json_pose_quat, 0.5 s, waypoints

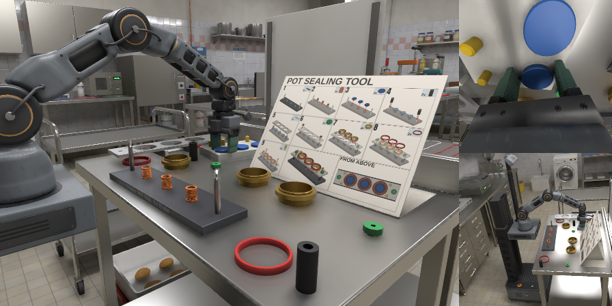R 629 38 42, -1 0 -100, 18 -98 0, 61. Base. Camera 24 -754 273, 60 76 -24, 78 -62 -1
{"arm": {"position": [0.629, 0.038, 0.042], "rotation": [0.001, 0.996, 0.090, -0.003], "gripper": 0.061}, "base": [0.000, 0.000, 0.000]}

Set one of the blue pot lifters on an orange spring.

{"arm": {"position": [0.629, 0.038, 0.051], "gripper": 0.040}}
